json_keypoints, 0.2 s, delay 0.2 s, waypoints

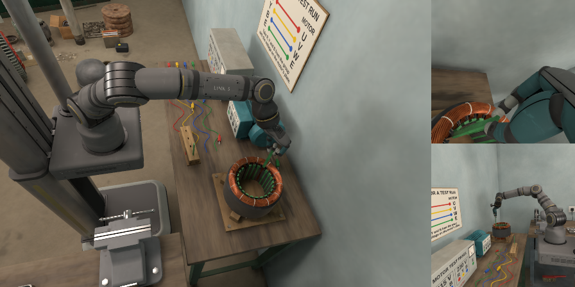R 572 -220 1061, -3 0 -100, 65 -76 -2, 0, tips 13 29 104, 14 47 105, 5 37 58. Base. Camera 241 -567 1653, 22 55 -81, 97 -23 11
{"arm": {"points": [575.6, -219.5, 1180.6, 565.2, -212.1, 1060.8, 578.3, -227.6, 1060.4], "thumb": [13.2, 29.3, 104.4], "index": [13.8, 47.4, 105.1], "middle": [5.1, 36.8, 58.1]}, "base": [0.0, 0.0, 0.000]}

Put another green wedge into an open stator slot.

{"arm": {"points": [572.3, -218.1, 1174.6, 563.1, -212.0, 1054.7, 576.5, -226.8, 1054.6], "thumb": [12.8, 31.6, 103.7], "index": [14.3, 43.9, 103.9], "middle": [5.1, 36.8, 58.0]}, "base": [0.8, 0.3, -0.001]}
